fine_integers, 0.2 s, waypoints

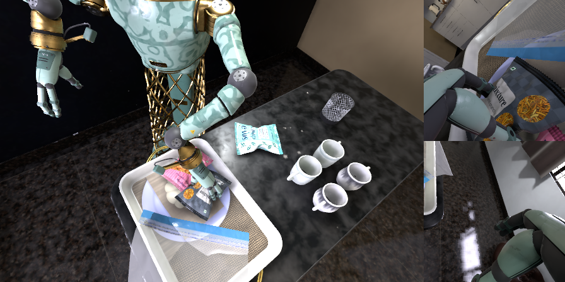R 390 -136 237, 0 0 -100, 100 0 0, 81, tips 13 -10 103, 18 89 104, 3 90 105. L 465 239 28, 0 2 -100, -38 -93 -2, 69, tips 12 0 106, 18 -80 107, 4 -83 106. Camera 694 272 640, -55 -6 -83, -20 98 6
38960,-13614,23668,-22216,-22202,30,8060,1261,-1033,10330,1784,8897,10428,338,8962,10529,46541,23930,2759,-30622,6007,27,6885,1248,-4,10602,1755,-8025,10688,360,-8272,10592

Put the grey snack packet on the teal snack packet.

38949,-13598,23674,-22215,-22212,23,8060,1258,-1031,10331,1785,8896,10429,337,8961,10529,46340,24718,5396,-30617,6015,28,4946,1252,-565,10682,1761,-7747,10736,355,-7979,10571
